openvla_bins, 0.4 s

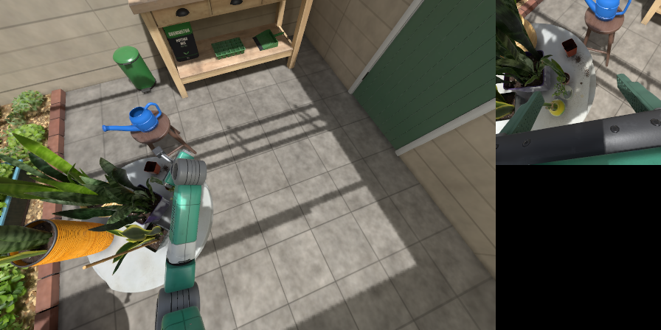R -286 8 633, -57 -5 82, 39 -89 22, 110. Camera 1505, 0 -36 -93

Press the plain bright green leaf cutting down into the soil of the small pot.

done
